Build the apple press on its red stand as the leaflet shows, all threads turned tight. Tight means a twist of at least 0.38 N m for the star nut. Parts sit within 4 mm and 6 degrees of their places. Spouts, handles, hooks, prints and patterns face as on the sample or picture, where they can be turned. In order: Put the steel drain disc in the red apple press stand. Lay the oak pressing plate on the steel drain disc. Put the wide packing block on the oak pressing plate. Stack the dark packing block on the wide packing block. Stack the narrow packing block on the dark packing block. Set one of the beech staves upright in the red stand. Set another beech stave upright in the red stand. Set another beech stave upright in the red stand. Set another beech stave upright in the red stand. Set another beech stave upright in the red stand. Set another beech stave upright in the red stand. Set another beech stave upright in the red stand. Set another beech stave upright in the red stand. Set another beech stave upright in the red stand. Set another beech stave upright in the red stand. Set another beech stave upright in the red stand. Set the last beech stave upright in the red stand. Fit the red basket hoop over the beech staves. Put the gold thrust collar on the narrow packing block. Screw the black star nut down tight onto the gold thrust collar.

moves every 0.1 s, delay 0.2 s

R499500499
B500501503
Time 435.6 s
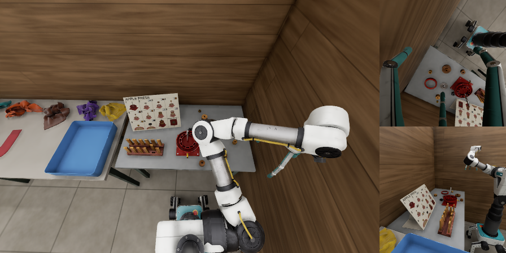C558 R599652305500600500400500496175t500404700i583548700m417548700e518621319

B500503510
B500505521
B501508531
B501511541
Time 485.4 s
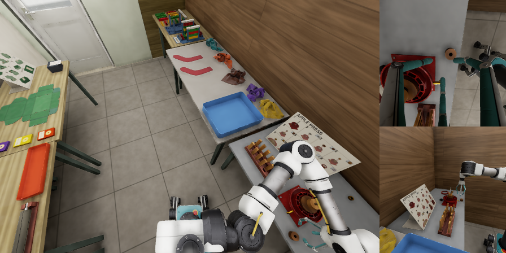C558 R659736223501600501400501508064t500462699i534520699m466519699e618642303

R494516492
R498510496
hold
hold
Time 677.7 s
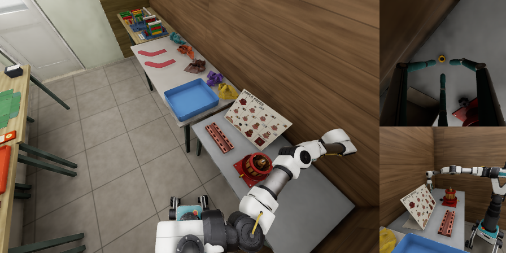C558 R704741338500600499428499431042t500473699i524514699m477514700e619651302

hold
hold
hold
hold
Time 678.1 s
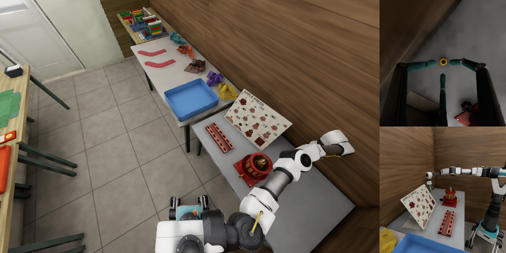C558 R705744339500600500427500432042t500473699i524514699m477514700e620654300

R496510497
R495520496
R496529496
R497532496
R497527497
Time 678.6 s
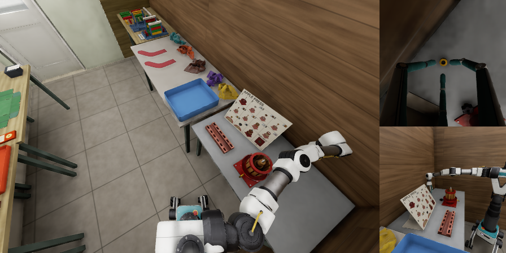C558 R705748339500600500427500431042t500473699i524514699m477514700e621656300

R496520497
hold
R495504497
hold
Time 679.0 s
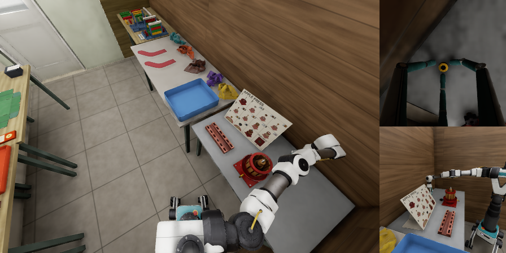C558 R705757339500600500427500431042t500473699i524514699m477514700e623663297

Rm499500500
R496500497500500500500
hold
hold
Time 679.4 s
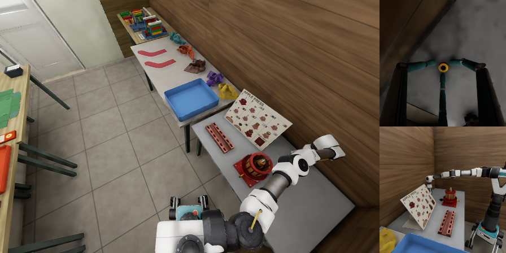C558 R705757339500600500427500431041t500473699i524514699m477513699e623664297

Ri500500501m499501501
hold
Rt500504500i496498500m504498500
Rm504498500
Rt500504500i495497500m505498500
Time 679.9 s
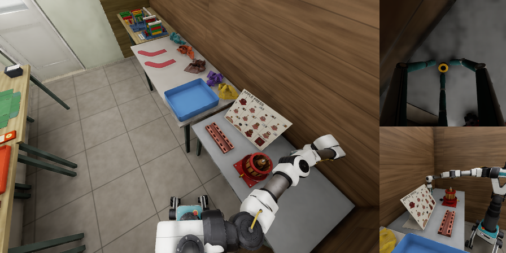C558 R705757339500600500427500431041t500473699i524514700m477513700e624664296

Rt500504500i496498500m504498500
Rt500504500i496498500m504498500
Rt500504500i496498500m504497500
Rt500504500i496498500m504498500
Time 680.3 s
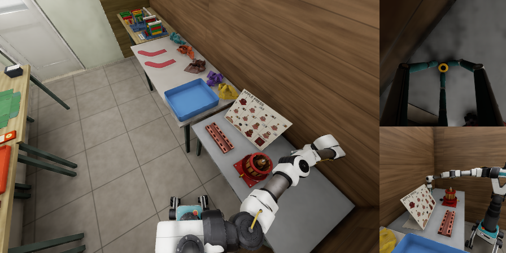C558 R705757339500600500427500431030t500479699i519511699m481511699e624664296

Rt500504500i496498500m504498500
Rt500504500i496498500m504498500
Rt500501500i498499500m502499500
Rt500506498i491495497m509495497
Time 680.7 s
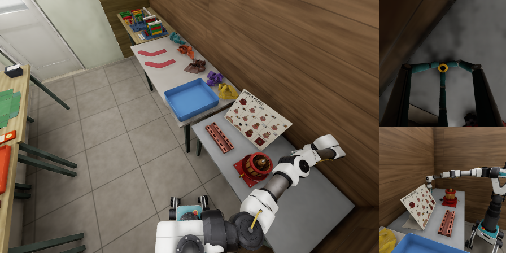C558 R705757339500600500427500431023t500483699i516509700m484509700e624664296

Rt500512495i483490493m517490493
Rt500516494i479488491m521488491
hold
R496496497t500514495
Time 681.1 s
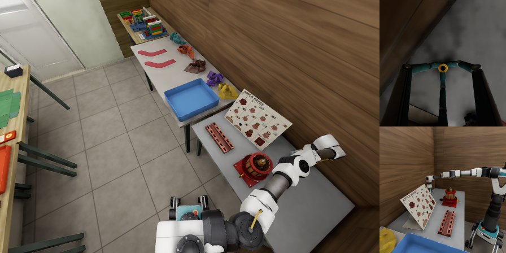C558 R705757339500600500427500431020t500485698i515509699m485509699e624664296

R496489497
R496479497
R495470497
R495469497
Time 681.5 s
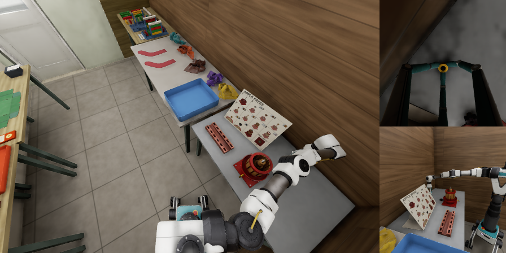C558 R705756339500600500427500431020t500485698i515509699m485509699e623663296

R495473497
R496482497
hold
hold
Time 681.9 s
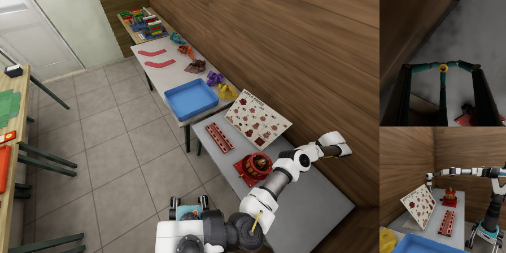C558 R704746339500600500427500431020t500485698i515509699m485509699e620655301

hold
R497499498
hold
hold
hold
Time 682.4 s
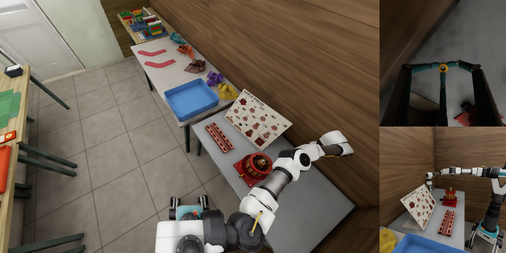C558 R705745339500600500427500431020t500485698i515509699m485509699e620654301

B499509500
B498524500
R493497497 B497540501
R487492497 B497548501
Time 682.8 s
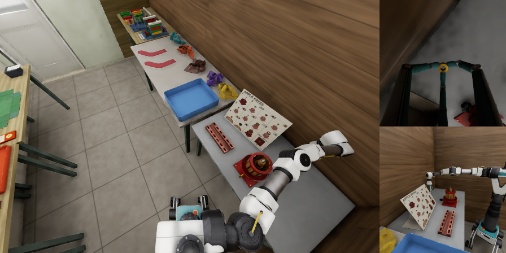C558 R704746339500600500427500431020t500485698i515509699m485509699e618654301

R486493496500500499500 B497546501
B497534500
R498505495t500513496i479489492m519487492 B498515500
hold
